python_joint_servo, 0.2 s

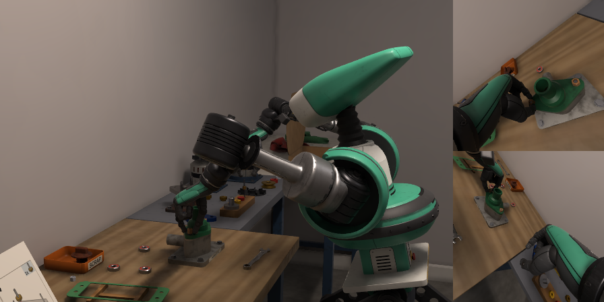R joints 141 90 -103 132 -80 72 -165, 421 -245 185, -1 2 -100, 86 51 0, 14, tips 15 26 124, 16 67 125, 7 43 74, -10 40 66, -21 39 60. L joints 136 35 -115 124 70 -73 99, 487 59 90, 1 -1 -100, -99 -11 -1, 5, tips 15 -32 124, 17 -62 125, 6 -43 66, -9 -40 59, -22 -40 53. Torso joints 164. Base. Camera -102 1554 575, 31 -94 -17, -95 -31 1
right.servo_j([2.469, 1.568, -1.793, 2.303, -1.401, 1.264, -2.884])
right.gripper.move(0.014)
right.move_thumb(0.015, 0.026, 0.124)
right.move_index(0.016, 0.067, 0.125)
right.move_middle(0.007, 0.043, 0.074)
right.move_ring(-0.010, 0.040, 0.066)
right.move_little(-0.021, 0.039, 0.060)
left.servo_j([2.366, 0.615, -2.014, 2.167, 1.221, -1.274, 1.726])
left.gripper.move(0.005)
left.move_thumb(0.015, -0.032, 0.124)
left.move_index(0.017, -0.062, 0.125)
left.move_middle(0.006, -0.043, 0.066)
left.move_ring(-0.009, -0.040, 0.059)
left.move_little(-0.022, -0.040, 0.053)
torso.move(0.164)
base.move(0.000, 0.000, 0.000)

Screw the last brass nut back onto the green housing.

right.servo_j([2.469, 1.568, -1.793, 2.303, -1.401, 1.263, -2.883])
right.move_thumb(0.014, 0.026, 0.124)
right.move_index(0.015, 0.067, 0.125)
right.move_little(-0.021, 0.040, 0.060)
left.servo_j([2.341, 0.422, -1.984, 2.025, 1.384, -1.558, 2.162])
left.move_thumb(0.015, -0.033, 0.124)
left.move_index(0.017, -0.061, 0.125)
left.move_middle(0.006, -0.043, 0.065)
left.move_ring(-0.009, -0.040, 0.058)
left.move_little(-0.022, -0.041, 0.053)
